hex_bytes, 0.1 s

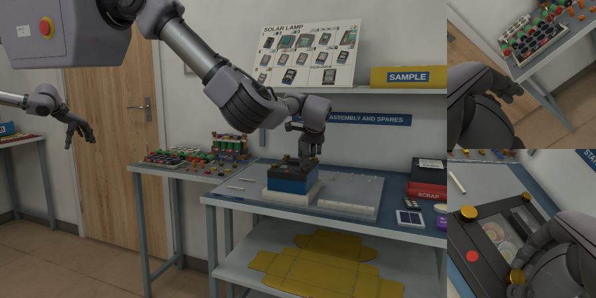R 257 322 1062, 0 100 -1, 9 1 100, 14, tips 14 33 124, 22 63 126, 5 60 125, -12 43 56, -28 39 51. L -577 273 1306, 0 100 0, -48 0 -88, 96, tips 15 12 123, 26 -105 124, 5 -106 125, -16 -106 122, -40 -102 103. Base. Camera 451, -1 23 97, 100 3 0

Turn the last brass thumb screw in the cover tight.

8028077FF7FB805A5AFFF800800800800800800800800800800800800800800800800800800800800800000800800800800800800800800800800800800800800800800800800
